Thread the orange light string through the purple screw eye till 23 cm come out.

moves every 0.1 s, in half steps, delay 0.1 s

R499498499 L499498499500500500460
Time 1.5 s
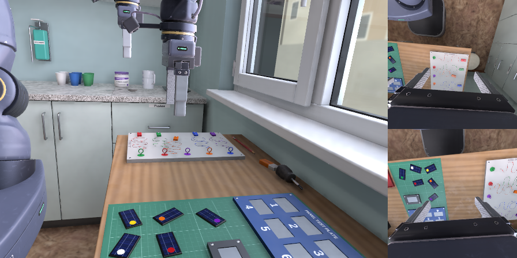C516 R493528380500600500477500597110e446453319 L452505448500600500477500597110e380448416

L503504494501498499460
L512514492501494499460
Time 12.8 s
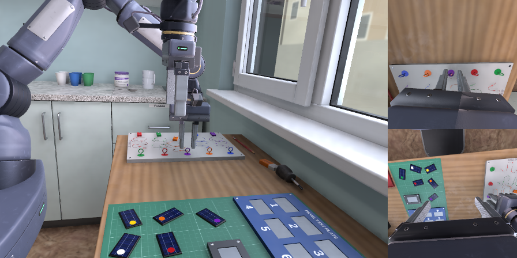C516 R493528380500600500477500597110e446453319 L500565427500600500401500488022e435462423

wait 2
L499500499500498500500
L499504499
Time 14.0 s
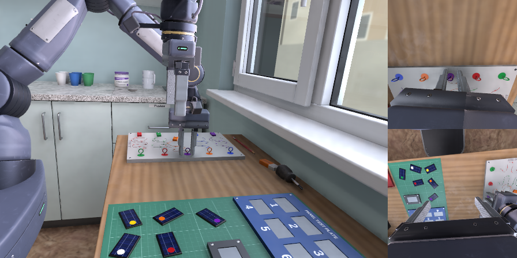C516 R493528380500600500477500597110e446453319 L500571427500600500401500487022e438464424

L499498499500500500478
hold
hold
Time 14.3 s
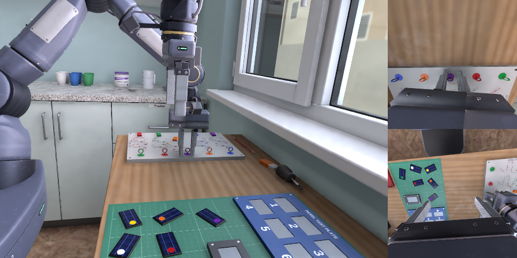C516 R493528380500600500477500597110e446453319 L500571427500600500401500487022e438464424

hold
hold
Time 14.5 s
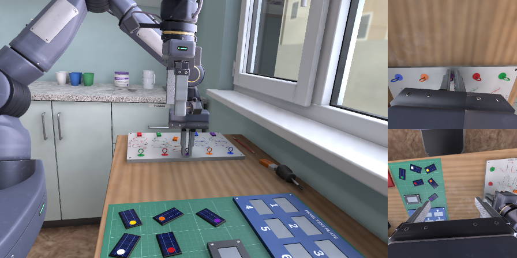C516 R493528380500600500477500597110e446453319 L500571427500600500401500487001e438464424

hold
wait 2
R500500486 L500498492
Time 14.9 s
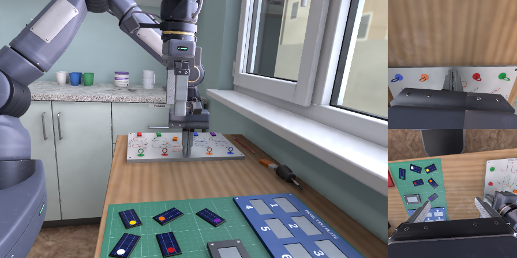C516 R493528380500600500477500597110e446453319 L500571427500600500401500487001e438464424

R502500473 L502498484500498500500
R504498455 L505496473500494500500
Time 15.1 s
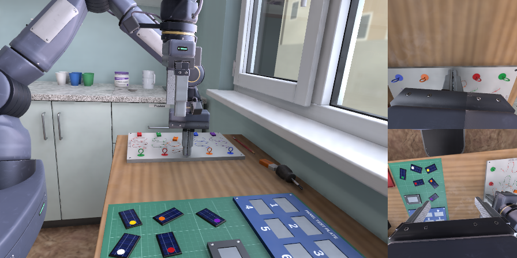C516 R494528378500600500477500597110e446453317 L500570425500600500401500487001e438464423

R507498441 L509496466500490500500
R509498434 L511496459501492499500
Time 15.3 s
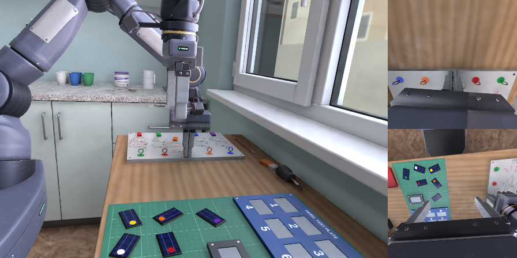C516 R494528372500600500477500597110e445451313 L501570422500600500401500483001e439464421

R509498434 L511498456501494499500
R509498434 L511498451
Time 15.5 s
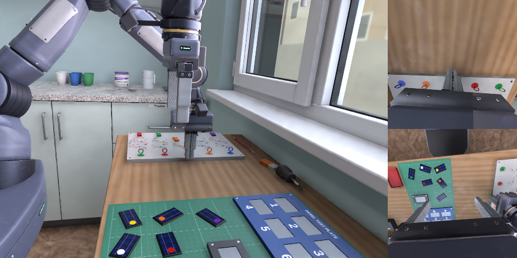C516 R496528365500600500477500597110e444450309 L502570418500600500402500481001e440464419

R507498432 L513498447
R509500431 L513498444
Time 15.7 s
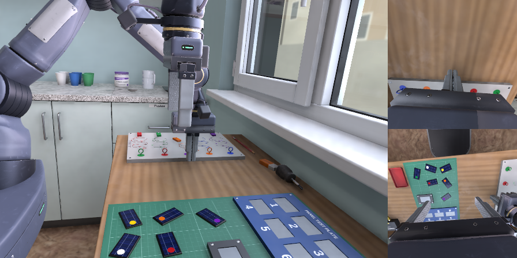C516 R497528358500600500477500597110e444449304 L504570412500600500402500481001e442464417

R509500434 L511498445e516506482
R507498435 L510498446
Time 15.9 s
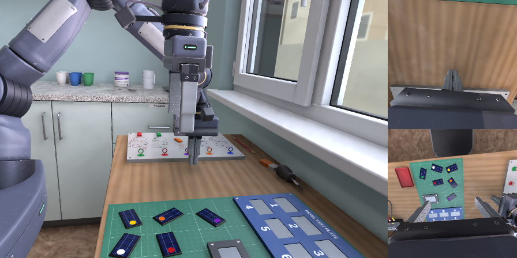C516 R498528351500600500477500597110e443448299 L505570407500600500402500481001e443464414

R507498435 L511500448
R510498432 L511498445
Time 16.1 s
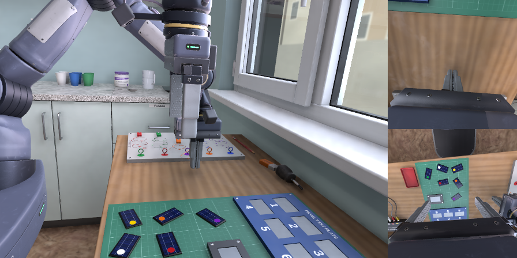C516 R499528345500600500477500597110e442447295 L507570402500600500402500481001e445464412

R510500432 L511498445
R507498435 L511498445
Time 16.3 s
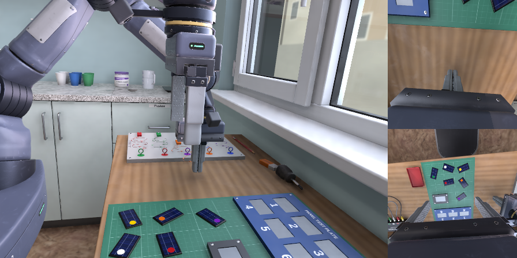C516 R500528338500600500477500597110e441447291 L508570396500600500402500481001e446465409

R506498434 L513500447
R507498435 L511500448
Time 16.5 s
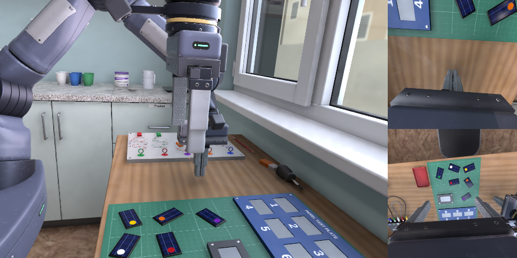C516 R501528333500600500477500597110e440447289 L509570392500600500402500481001e447465408

R509498434 L513500447
R507500435 L510500449
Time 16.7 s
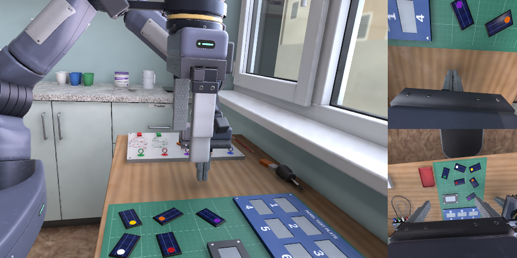C516 R502528324500600500477500597110e438447284 L511570385500600500402500481001e449466403

R509500437 L510502455
R507498444 L510504458
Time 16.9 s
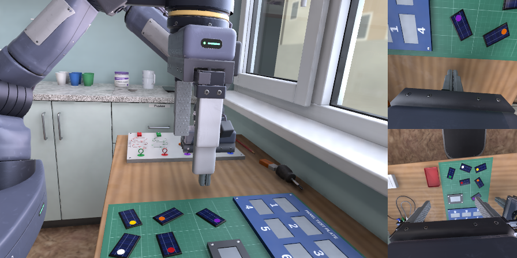C516 R503528318500600500477500597110e437447281 L512571380500600501402500481001e451467400

R504498455 L508506462
R502498473 L507506463
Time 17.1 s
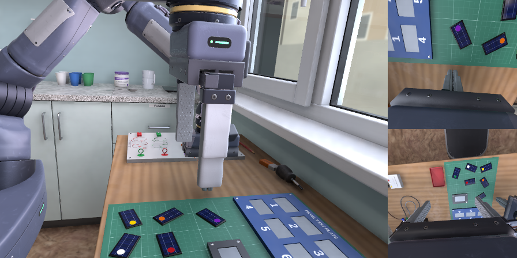C516 R504528313500600500477500597110e436447279 L513571376500600501402500481001e452468398

R500498486 L504506466
L504506469
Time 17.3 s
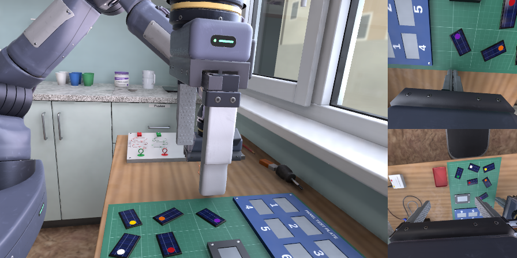C516 R504528311500600500477500597110e436447279 L514572373500600501402500481001e453469397

L503504475
L503502486
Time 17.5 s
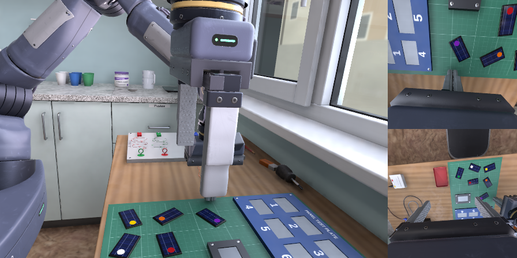C516 R504528311500600500477500597110e436447278 L514573369500600501402500481001e454470394

L502500493
L499500499
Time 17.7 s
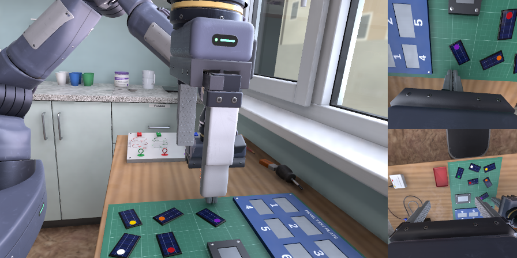C516 R504528311500600500477500597110e436447278 L515573369500600500402500481001e455470393

hold
hold
hold
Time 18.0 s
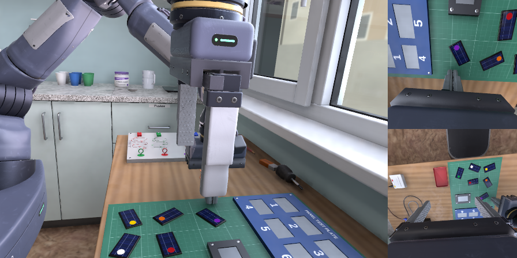C516 R504528311500600500477500597110e436447278 L515573368500600500402500481001e455470393

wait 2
R496498501
L499500501
hold
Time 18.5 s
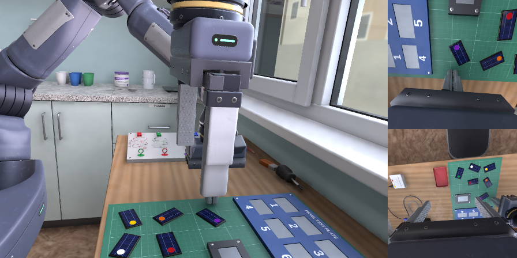C516 R504528311500600500477500597110e436447278 L515573368500600500402500481001e455470393

hold
L499498501
L499498501500500500529
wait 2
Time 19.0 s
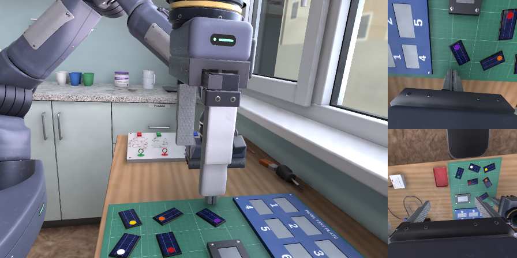C516 R504527311500600500477500597110e436447278 L515573369500600500402500481001e455470393

hold
hold
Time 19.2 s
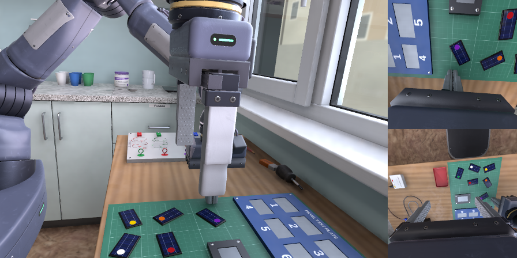C516 R504527311500600500477500597110e436447278 L515573369500600500402500481006e455470393

hold
L497496500
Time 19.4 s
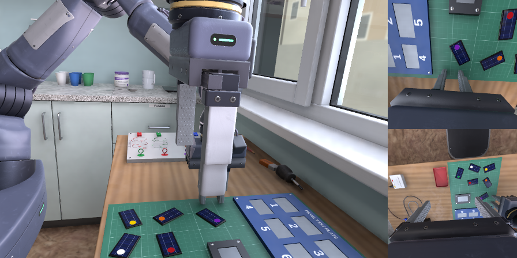C516 R504527311500600500477500597110e436447278 L515573369500600500402500481030e455470393

L497488500e498498510
L499474501
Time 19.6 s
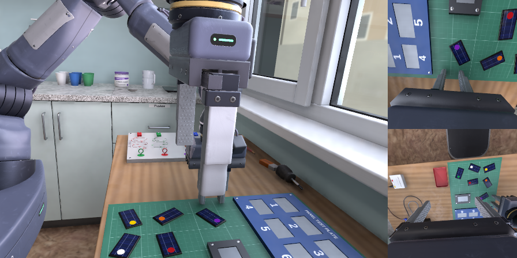C516 R504527311500600500477500597110e436447278 L515573369500600500402500481030e455470393

L498456504
L496442507500500500540
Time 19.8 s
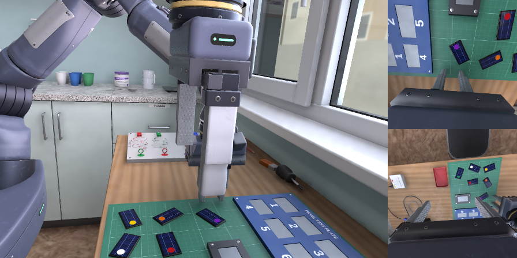C516 R504527311500600500477500597110e436447278 L515571369500600501402500481030e454469395

L489440524500500500540
L485446545500500500540
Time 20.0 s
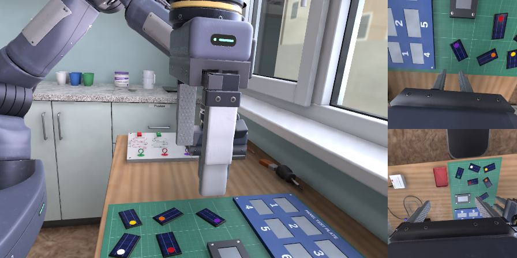C516 R504527311500600500477500597110e436447278 L515565369500600501402500481030e452467395

L480456569500500500540
L475462584500500500540
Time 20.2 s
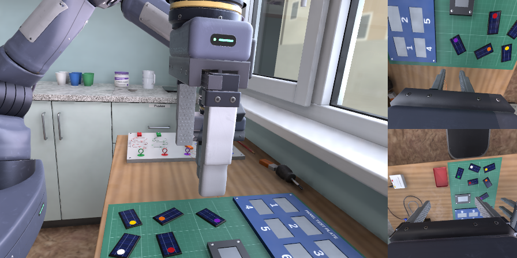C516 R504527311500600500477500597110e436447278 L513558375500600500402500481048e446463400

L471464591499500501535
L469462593
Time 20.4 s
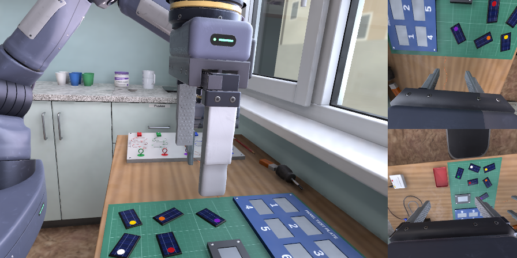C516 R504527311500600500477500597110e436447278 L511556382500600500402500481069e444461403

L471464588
L474466583
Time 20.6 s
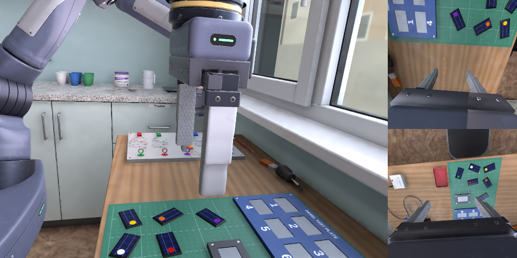C516 R504527311500600500477500597110e436447278 L507551394500600500402500481077e437458410

L478472567
L485480551
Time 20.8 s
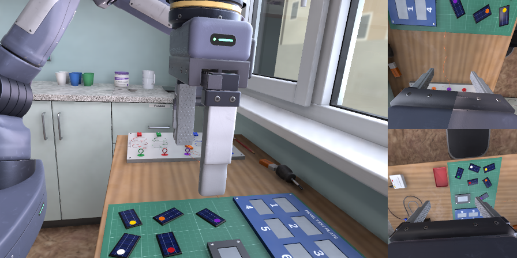C516 R504527311500600500477500597110e436447278 L505547402500600500402500481090e433457413

L489488529
L493492515
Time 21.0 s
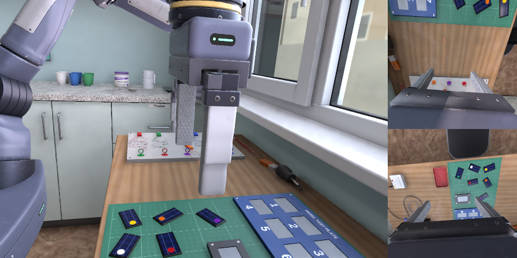C516 R504527311500600500477500597110e436447278 L503546407500600500402500481090e431456414

L497496506
L499498501
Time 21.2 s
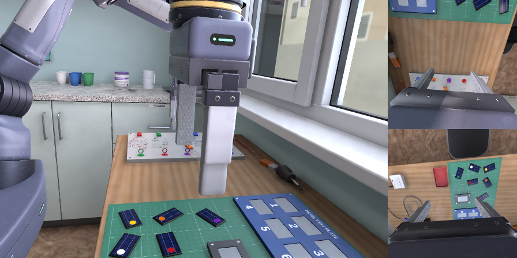C516 R504527311500600500477500597110e436447278 L503545408500600500402500481090e431456414

hold
hold
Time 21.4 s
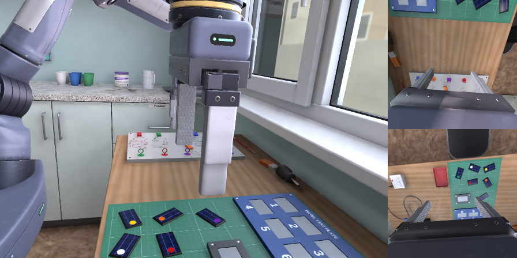C516 R504527311500600500477500597110e436447278 L503545408500600500402500481090e431456414

hold
hold
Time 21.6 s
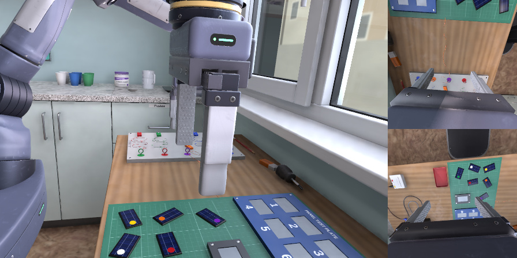C516 R504527311500600500477500597110e436447278 L503545408500600500402500481090e431456414

hold
L499498499
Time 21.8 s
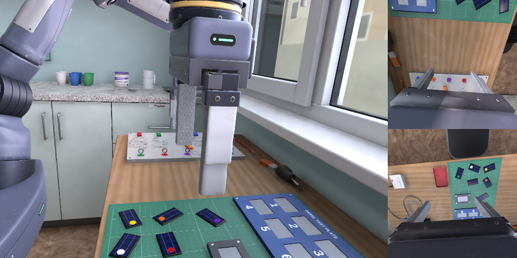C516 R504527311500600500477500597110e436447278 L503545408500600500402500481090e431456414

hold
hold
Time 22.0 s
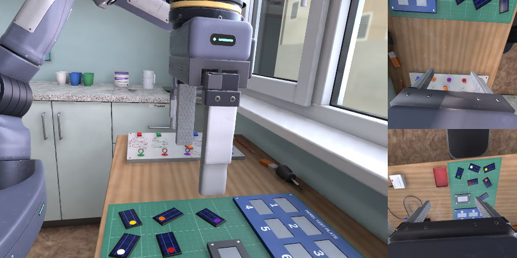C516 R504527311500600500477500597110e436447278 L503545408500600500402500481090e431456414

hold
hold
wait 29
done
